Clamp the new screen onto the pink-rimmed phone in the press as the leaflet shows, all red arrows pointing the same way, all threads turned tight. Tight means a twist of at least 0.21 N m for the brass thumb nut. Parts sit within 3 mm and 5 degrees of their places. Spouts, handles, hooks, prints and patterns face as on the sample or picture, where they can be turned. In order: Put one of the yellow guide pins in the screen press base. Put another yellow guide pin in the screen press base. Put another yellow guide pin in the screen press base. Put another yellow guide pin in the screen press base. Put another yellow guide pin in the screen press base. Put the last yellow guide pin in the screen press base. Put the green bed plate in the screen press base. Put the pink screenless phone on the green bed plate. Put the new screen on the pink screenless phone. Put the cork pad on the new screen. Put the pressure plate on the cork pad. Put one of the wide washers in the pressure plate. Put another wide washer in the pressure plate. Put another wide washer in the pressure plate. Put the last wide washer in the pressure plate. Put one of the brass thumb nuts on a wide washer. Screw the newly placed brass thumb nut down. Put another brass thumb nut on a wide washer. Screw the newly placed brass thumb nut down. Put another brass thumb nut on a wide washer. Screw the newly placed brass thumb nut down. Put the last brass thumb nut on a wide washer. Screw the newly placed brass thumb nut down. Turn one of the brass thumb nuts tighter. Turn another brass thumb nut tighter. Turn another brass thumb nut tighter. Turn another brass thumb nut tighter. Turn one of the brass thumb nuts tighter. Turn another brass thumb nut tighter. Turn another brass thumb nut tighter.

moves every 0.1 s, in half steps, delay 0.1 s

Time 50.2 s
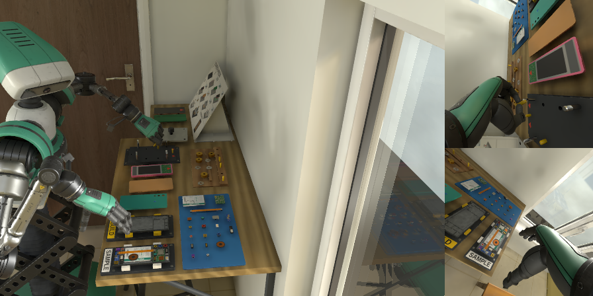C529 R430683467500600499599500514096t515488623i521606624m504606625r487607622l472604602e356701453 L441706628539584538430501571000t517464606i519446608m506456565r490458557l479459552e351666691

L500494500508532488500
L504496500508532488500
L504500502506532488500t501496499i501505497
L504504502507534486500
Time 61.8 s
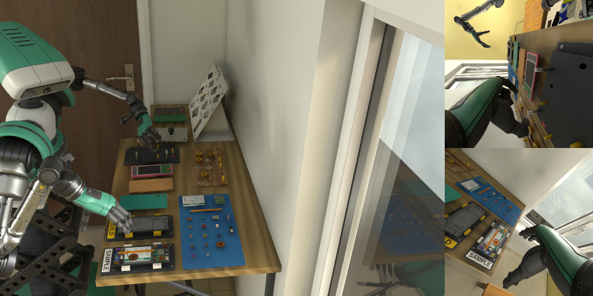C529 R430683467500600499599500514096t515488623i521606624m504606625r487607622l472604602e356701453 L440708626567573486515505599045t515493621i515410623m506457574r490460566l479461560e339660693

L500494490499502528500t501501501e536510498
L500496488499502528500t500501500
L500496488497504528500t500501500
L500498488497504528500t498501500
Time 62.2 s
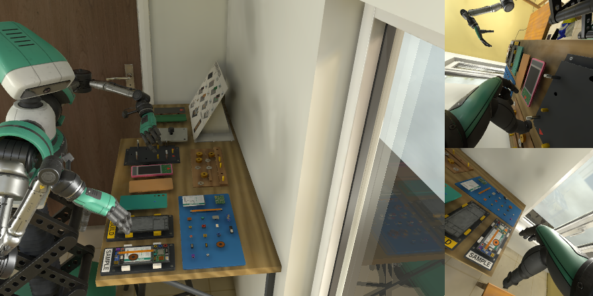C529 R430683467500600499599500514096t515488623i521606624m504606625r487607622l472604602e356701453 L440707623550585484515510598048t516496624i515409625m506457574r490460566l479461560e346663692

L500498490499502528500
L500498490499502528500t499500500
L500498488497502528500
L500500488497502528500
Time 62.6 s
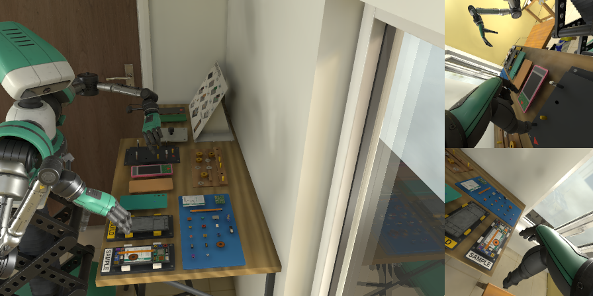C529 R430683467500600499599500514096t515488623i521606624m504606625r487607622l472604602e356701453 L439707621531593482515514598048t515496624i515410625m506457574r490460566l479461560e355666691

L502502490499502528500
L500504490499504528500
L500504490497504528500
L502506490497502526500
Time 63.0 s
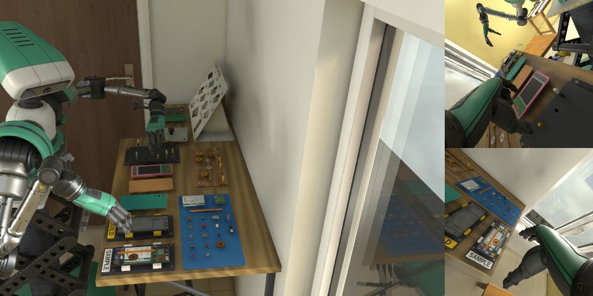C529 R430683467500600499599500514096t515488623i521606624m504606625r487607622l472604602e356701453 L438708619511597480514518597048t515496624i515410625m506457574r490460566l479461560e363669688

L502508494499502524500
L502508496499502516500
L500510498500500506500e506498498
L500512500
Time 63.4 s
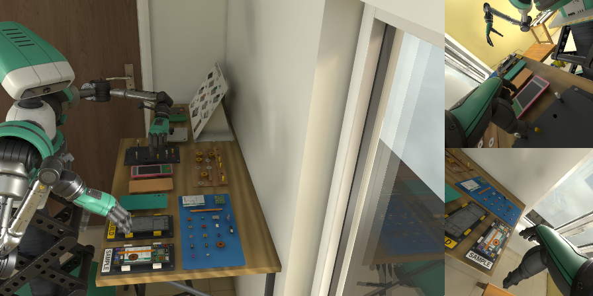C529 R430683467500600499599500514096t515488623i521606624m504606625r487607622l472604602e356701453 L438710618497598479512521597048t515496624i515410625m506457574r490460566l479461560e370671685

L500510502
hold
L500502500
hold
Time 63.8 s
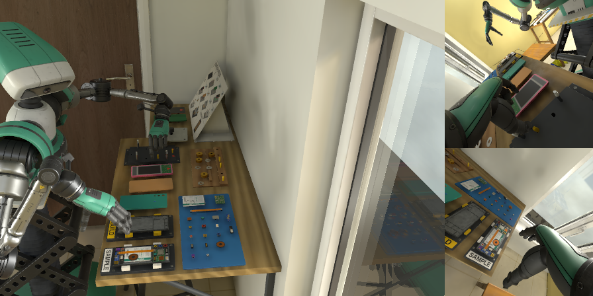C529 R430683467500600499599500514096t515488623i521606624m504606625r487607622l472604602e357702453 L438711618497598479512521597048t515496624i515410625m506457574r490460566l479461560e370670685

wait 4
L498504502
L496510504
L498512504
L500510502
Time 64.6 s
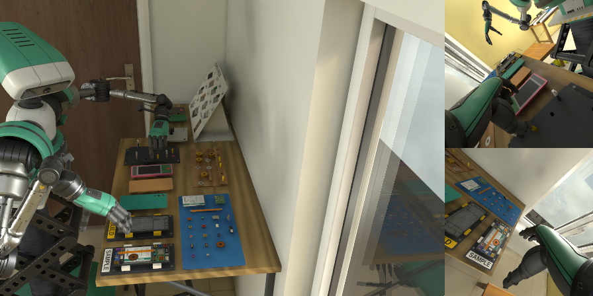C529 R430683467500600499599500514096t515488623i521606624m504606625r487607622l472604602e357702453 L438713618497598479512521597048t515496624i515410625m506457574r490460566l479461560e369671685

L500508500
L498510500
L498510500
L500510500
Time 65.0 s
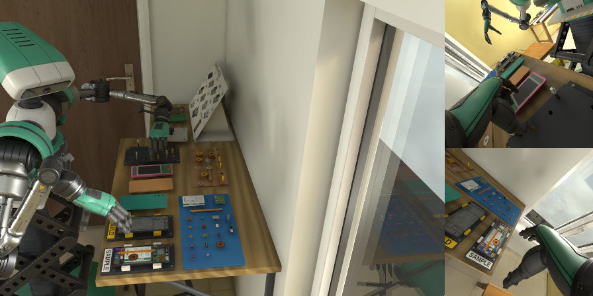C529 R430683467500600499599500514096t515488623i521606624m504606625r487607622l472604602e357702453 L438714618498598479512521597048t515496624i515410625m506457574r490460566l479461560e369671685

L500512500
L500514500
hold
Lt500501500
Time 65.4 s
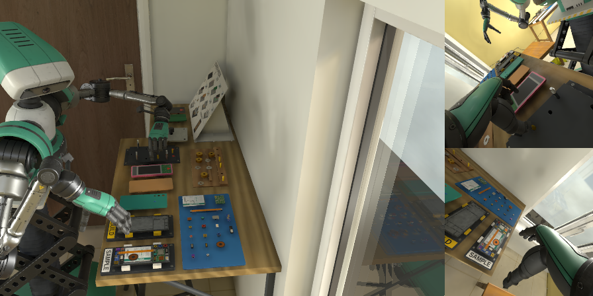C529 R430683467500600499599500514096t515488623i521606624m504606625r487607622l472604602e357702453 L438715618498598481512519597048t515496624i515410625m506457574r490460566l479461560e369671685

L500508500
L500500500
L500488500t500501501
L498478500
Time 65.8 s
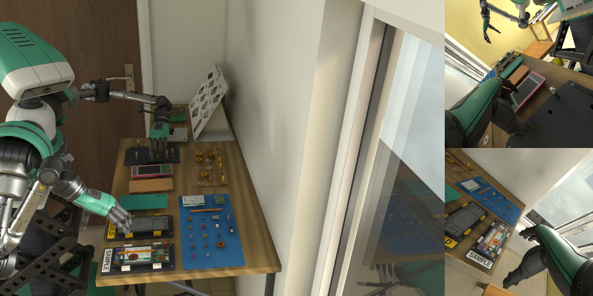C529 R430683467500600499599500514096t515488623i521606624m504606625r487607622l472604602e357702453 L438714618498598481512520597049t515497624i515410625m506457574r490460566l479461560e369671685

L498474500
L498478500t500499500
L500486500
hold
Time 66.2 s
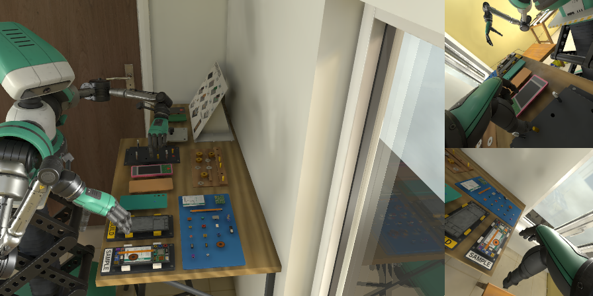C529 R430683467500600499599500514096t515488623i521606624m504606625r487607622l472604602e357702453 L438710618498598480512521597049t515497625i515410625m506457574r490460566l479461560e369670685

hold
hold
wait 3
L500484500
L500470498
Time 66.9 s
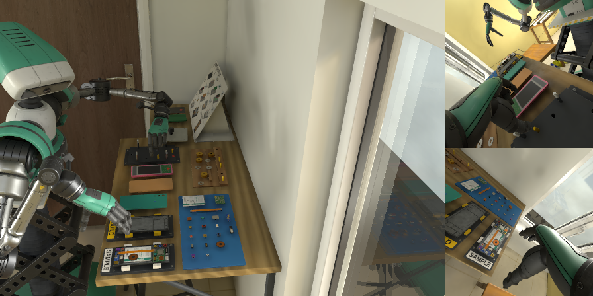C529 R430683467500600499599500514096t515488623i521606624m504606625r487607622l472604602e357702453 L438709618497598479512521597048t515496625i515410625m506457574r490460566l479461560e369670685

L500474498
hold
L500498500
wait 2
Lt500502500i500498500
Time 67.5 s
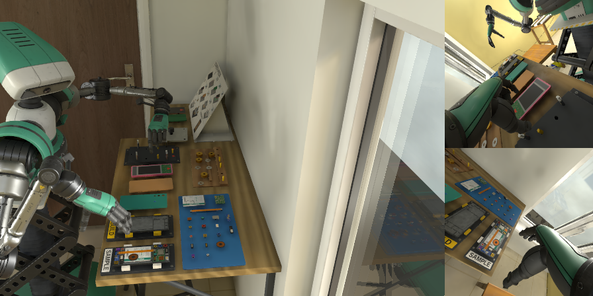C529 R430683467500600499599500514096t515488623i521606624m504606625r487607622l472604602e357702453 L438705618498598479512521597048t515496625i515409625m506457574r490460566l479461560e369669685

Lt500507500i500493500
Lt500512499i500488499
Lt500513499i500488499
Lt501509498i501492498
hold
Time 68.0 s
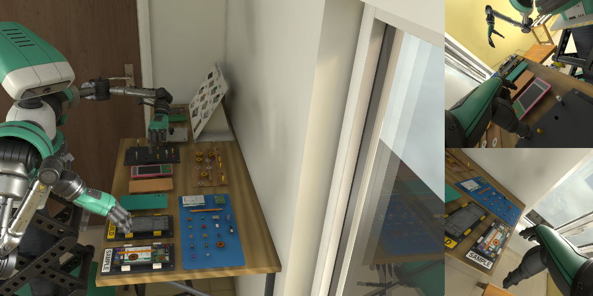C529 R430683467500600499599500514096t515488623i521606624m504606625r487607622l472604602e357702453 L438705618498598479512521597067t515509624i515396624m506457574r490460566l479461560e369669685

Lt500502500i500499500
Lt500501500i500499500
hold
hold
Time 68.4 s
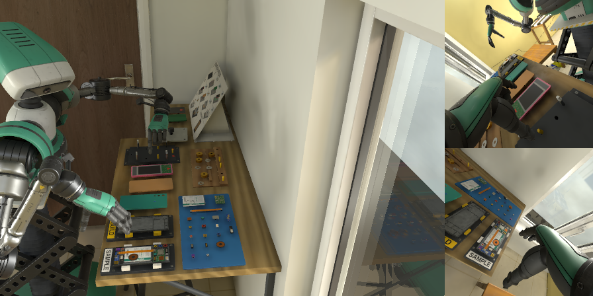C529 R430683467500600499599500514096t515488623i521606624m504606625r487607622l472604602e357702453 L438705618498598479512521597072t515512623i515394624m506457574r490460566l479461560e369669685

hold
L502498500500498500500t500498501i500501500
L512492500500492500500t500489502i500506501
L526484499502486500500t500484501i500511500
L540486498504480500500t500488501i500508500e514488495
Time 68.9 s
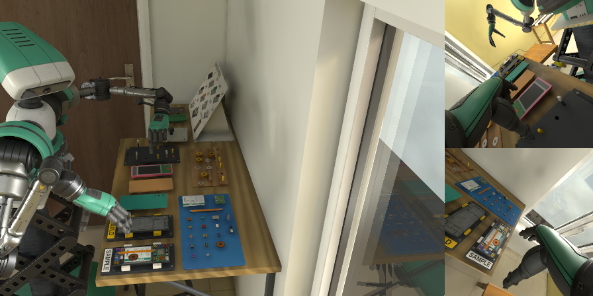C529 R430683467500600499599500514096t515488623i521606624m504606625r487607622l472604602e357702453 L439705618498598479509521597066t515510624i515402626m506457574r490460566l479461560e369669685

L550492496504474500500t500493499
L554496496504472500500t500495499i500507499
L554498496504472500500t500491499i500509499
L554498496504472498500t500490500i500510500
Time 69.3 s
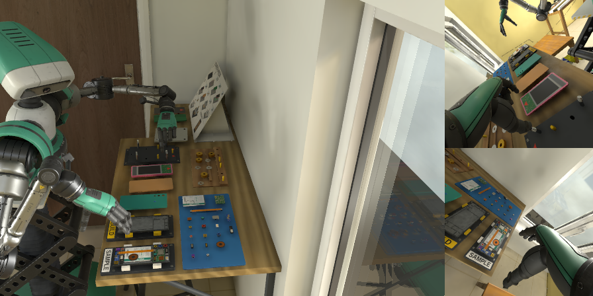C529 R430683467500600499599500514096t515488623i521606624m504606625r487607622l472604602e356701453 L449703618501598482492518598047t515496625i515411626m506457574r490460566l479461560e373668683

L554500496506472500500t500490500i500511500
L554500496506472500500t500489500i500512500
L554498496504472500500t500491500i500512500
L554498496504472500500t500491500i500512500
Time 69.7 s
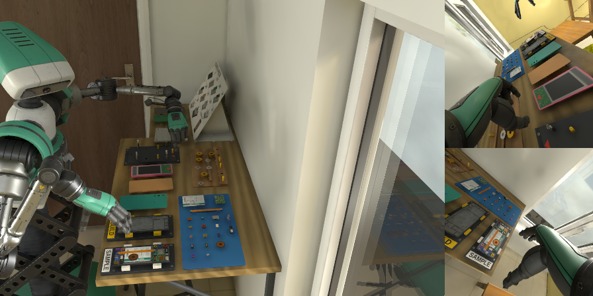C529 R430683467500600499599500514096t515488623i521606624m504606625r487607622l472604602e356701453 L460703617503599487473514595028t515484625i515425626m506457574r490460566l479461560e379667680

L554498496504472500500t500491500i500505500e527488483
L556498496504472500500i500503500e527486483
L556498496504472502500t500496499i500506499m500500499r500500499l500500499
L554500496504472502500t500499500i500503500m500500501r499500500l500501500
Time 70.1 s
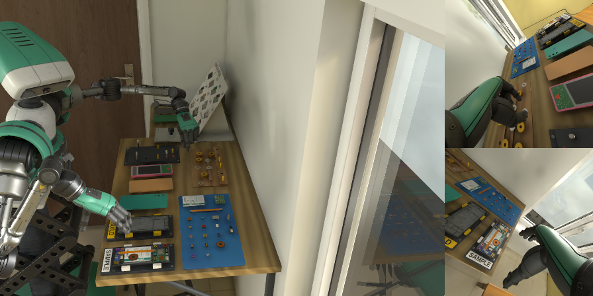C529 R430683467500600499599500514096t515488623i521606624m504606625r487607622l472604602e357701453 L472703616505599490454511588013t515473625i516434626m506457574r490460566l479461560e384665677

L556498496504472502500t500499500m500500501l501500500
L554500496504472502500t500494499i500504499m500500499r500500499l500500499
L554500496504470502500t500499500i499500500m500499500r500500501l501500500
L556500496504470502500t500499500m500499500
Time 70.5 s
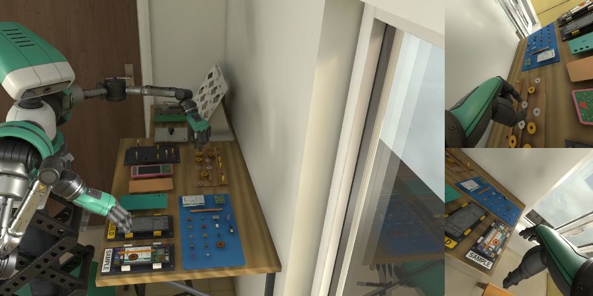C529 R430683467500600499599500514096t515488623i521606624m504606625r487607622l472604602e357702452 L484703615504600494437507577008t515471624i516438625m506457574r490460565l479461559e391664671

L556502496504472502500m500500501r500500501l500500501
L556504494504472502500i500499500
L554508494504472502500i500499500e534484455
L554512496504472504500
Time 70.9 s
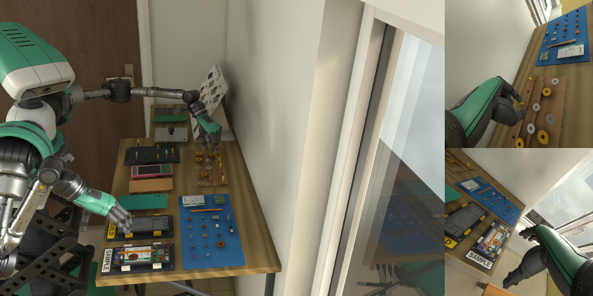C529 R430683467500600499599500514096t515488623i521606624m504606625r487607622l472604602e357702453 L495703615502600498422503562008t515470624i515438625m506456574r490460566l479461560e398662663

L550518498502474504500
L536534498502480502500
L522544499502488500500
L508544500500494500500
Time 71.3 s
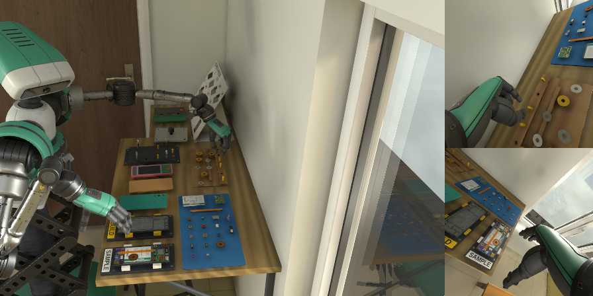C529 R430683467500600499599500514096t515488623i521606624m504606625r487607622l472604602e357702453 L505707614500600500412500547008t515470624i515437625m506456574r490460566l478461560e404661652

L502536500
L500520500
hold
hold
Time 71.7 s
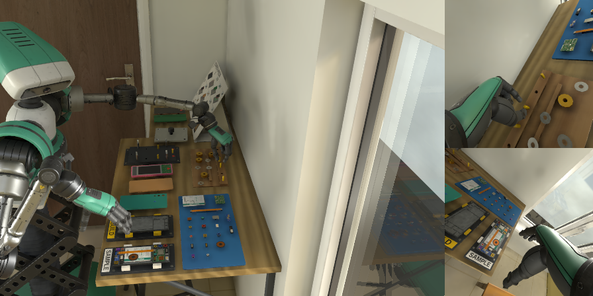C529 R430683467500600499599500514096t515488623i521606624m504606625r487607622l472604602e357702453 L506715614500600499411500545008t515470624i515437625m506456574r490460566l478461560e405664651

hold
L498498502
hold
hold
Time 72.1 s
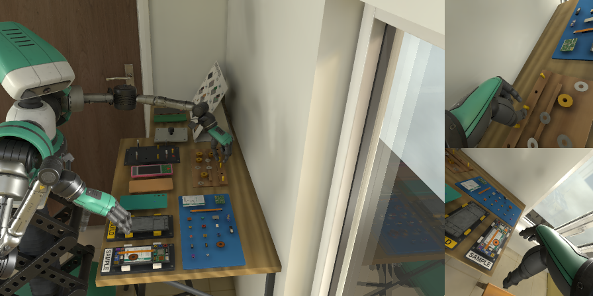C529 R430683467500600499599500514096t515488623i521606624m504606625r487607622l472604602e357702453 L506715614500600500411500545008t515470624i515437625m506456574r490460566l478461560e405664651

hold
L500510500
L500522502
L500524502
L500518500
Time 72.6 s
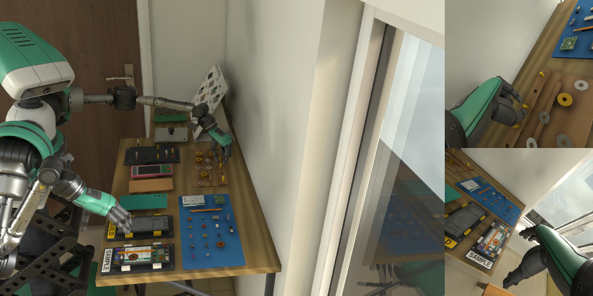C529 R430683467500600499599500514096t515488623i521606624m504606625r487607622l472604602e357702453 L506717614500600500411500545008t515470624i515437625m506456574r490460566l478461560e405665651

L500510500
hold
hold
Lt500498500i500503500
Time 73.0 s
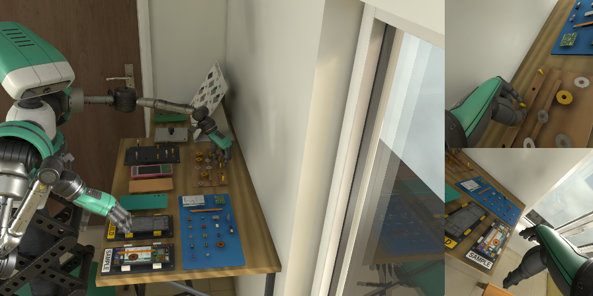C529 R430683467500600499599500514096t515488623i521606624m504606625r487607622l472604602e357702453 L506720614500600499411500545008t515470624i515437625m506456574r490460566l478461560e405666650

Lt500495500i501505500
hold
Lt500496500i501505500
Lt500496500i500505500
Lt500496500i500505500
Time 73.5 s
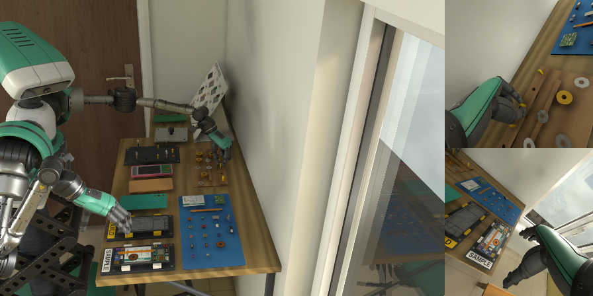C529 R430683467500600499599500514096t515488623i521606624m504606625r487607622l472604602e357702453 L506720614500600500411500545001t515465624i516442626m506456574r490460566l478461560e405666650

Lt500499499i500502499
Lt500495498i501506497m500500499r500500499l500500499
Lt501491497i502510496m500500497r500500497l501500497
Lt501488496i502511496
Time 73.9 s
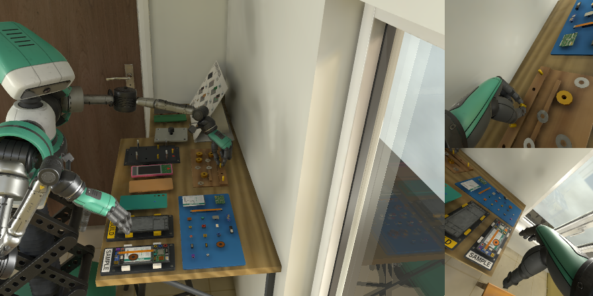C529 R430683467500600499599500514096t515488623i521606624m504606625r487607622l472604602e357702453 L506719614500600500411500545000t515464624i516445625m506456574r490460566l478461560e405666650

Lm500500497r500500497l501499497
Lm500500497r500500497l501499497
Lt501490497m500500497
Lt501494498i501507498m500500497r500500497l500500498
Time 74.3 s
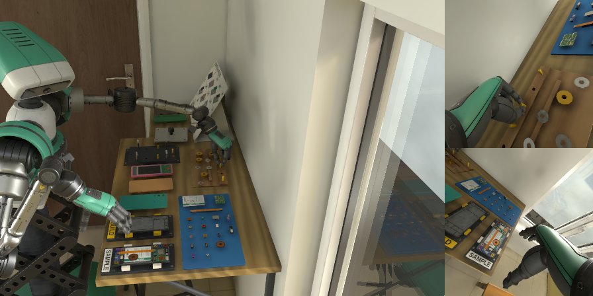C529 R430683467500600499599500514096t515488623i521606624m504606625r487607622l472604602e357702453 L506720614500600500411500545000t515463624i516445625m506456570r490460562l479460556e405666650

Lt501497499i501504499m500500497r500500497l500500498
Lm500500497r500499498l500499498
Lt501496499l500499499
Lr500498500
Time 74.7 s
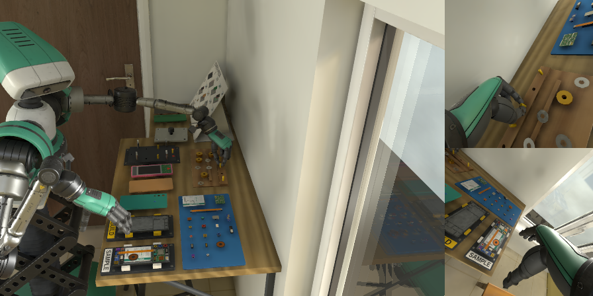C529 R430683467500600499599500514096t515488623i521606624m504606625r487607622l472604602e357702453 L506720614500600500411500545000t515464624i517445626m506456566r490459559l479460553e405666650

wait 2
Lt500498499i500502499m500500501r500501500
Lt500500499i500501500m500500501r500501500
Lt500501500i500499500m500500499
Lt500502500i500498500m500500499
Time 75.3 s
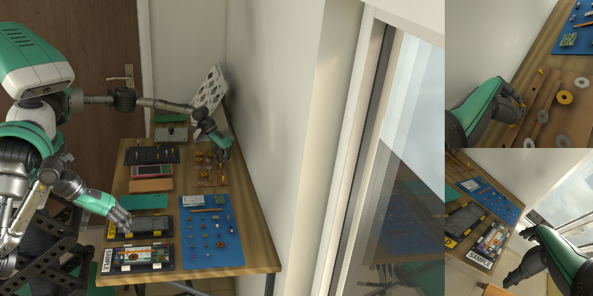C529 R430683467500600499599500514096t515488623i521606624m504606625r487607622l472604602e357702453 L506720614500600500411500545000t515465624i517444626m506456566r490459559l479459553e405666650

Lt500502501i500497500
Lt500503500i500497500
Lt500503500i499494500m500500502r500500502l500500502
hold
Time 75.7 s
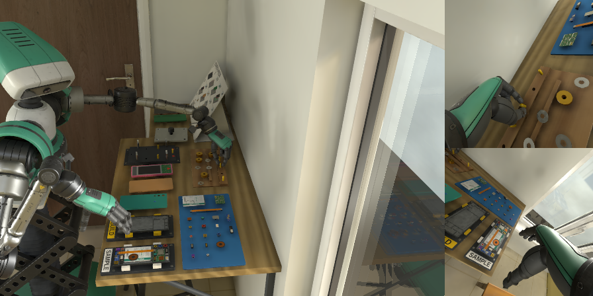C529 R430683467500600499599500514096t515488623i521606624m504606625r487607622l472604602e357702453 L506720614500600500411500545004t515467624i517441626m507456566r490459559l479459553e405666650

Lm500502504
Li499499500m500502504r500500502l500500502
L500500498m500502504
L498500498m500500502r500500502
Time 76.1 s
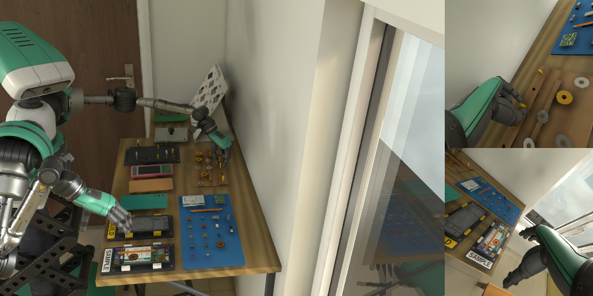C529 R430683467500600499599500514096t515488623i521606624m504606625r487607622l472604602e357702453 L506720614500600500411500545006t515469624i516437626m507458570r490459562l478459556e405666650

L498500498m500500502r500500502l500500502
Lm500499502
L500500500r500500502
Lt500496500i500506500m500498502r500501502l501502502
hold
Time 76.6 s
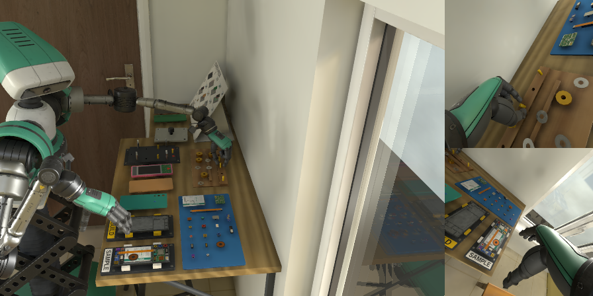C529 R430683467500600499599500514096t515488623i521606624m504606625r487607622l472604602e357702453 L506720614500600500411500545006t515469624i515437626m507458573r490459564l478459558e405666650

Li501506500
Lt500497501i501506500
Lt500497501i501506500
Lt500498500i501506499
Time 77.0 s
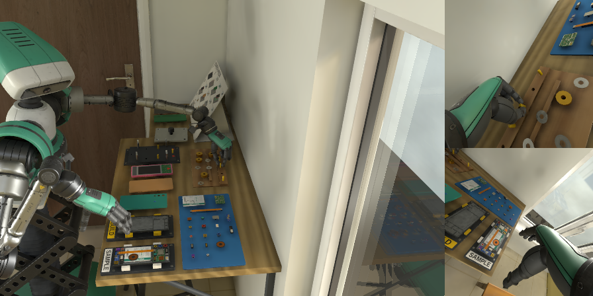C529 R430683467500600499599500514096t515488623i521606624m504606625r487607622l472604602e357702453 L506720614500600499411500545000t515465625i516444626m507456574r490460566l479461560e405666650

Lt501496498i501505498
Lt501491496i501509496m500500497r500499498l500499498
Lt502487495i502511495r500500497l501500497
Lt501488496m500500497
